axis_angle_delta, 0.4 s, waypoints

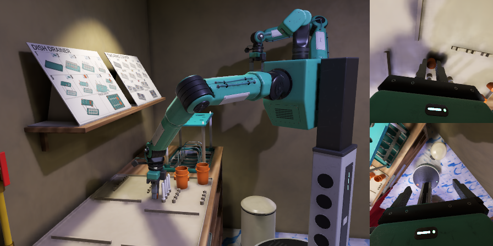R 399 -178 525, 0 0 -100, 0 -100 0, 110. L 374 634 22, 6 4 -100, 62 -78 0, 23. Base. Camera -530 1232 546, 74 -64 -19, -66 -75 -4

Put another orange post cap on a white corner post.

right position: 0.0 0.0 0.0
left position: 0.0 0.1 1.0; gripper: 1.5
base: 0.0 0.0 0.0
